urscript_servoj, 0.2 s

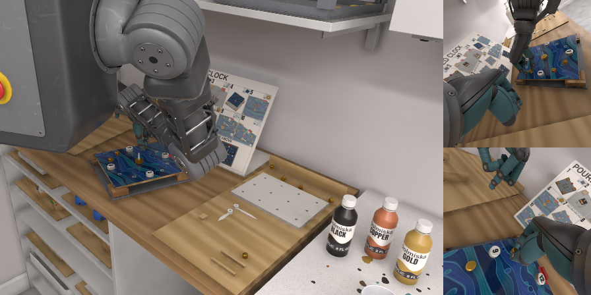R joints 29 7 -51 82 -3 -72 54, 560 7 948, 0 0 -100, 100 -4 0, 2, tips 16 35 124, 16 59 126, 7 45 63, -10 43 56. L joints 69 18 -82 38 115 -69 -89, 641 135 1008, 1 0 -100, 10 100 0, 0, tips 21 -44 80, 18 -47 124, 7 -44 74, -10 -40 66. Torso joints 621. Base. Camera -503 -438 1522, 88 15 -45, 20 -98 6
servoj([0.5017, 0.1149, -0.8980, 1.4227, -0.0600, -1.2591, 0.9509]) # right
rq_move(250) # right
set_thumb([0.016, 0.035, 0.124]) # right
set_index([0.016, 0.059, 0.126]) # right
set_middle([0.007, 0.045, 0.063]) # right
set_ring([-0.010, 0.043, 0.056]) # right
servoj([1.1965, 0.3228, -1.4282, 0.6545, 2.0129, -1.2084, -1.5490]) # left
rq_move(255) # left
set_thumb([0.021, -0.044, 0.080]) # left
set_index([0.018, -0.047, 0.124]) # left
set_middle([0.007, -0.044, 0.074]) # left
set_ring([-0.010, -0.040, 0.066]) # left
set_torso([0.621])
set_base([0.000, 0.000, 0.0000])

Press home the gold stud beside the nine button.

servoj([0.5023, 0.1117, -0.8989, 1.4137, -0.0620, -1.2525, 0.9524]) # right
rq_move(255) # right
set_thumb([0.017, 0.042, 0.122]) # right
set_index([0.017, 0.051, 0.123]) # right
set_middle([0.007, 0.044, 0.063]) # right
set_ring([-0.010, 0.042, 0.057]) # right
servoj([1.1966, 0.3222, -1.4281, 0.6532, 2.0131, -1.2090, -1.5493]) # left
set_index([0.018, -0.048, 0.125]) # left
set_ring([-0.010, -0.040, 0.067]) # left
set_base([0.000, 0.000, 0.0003])
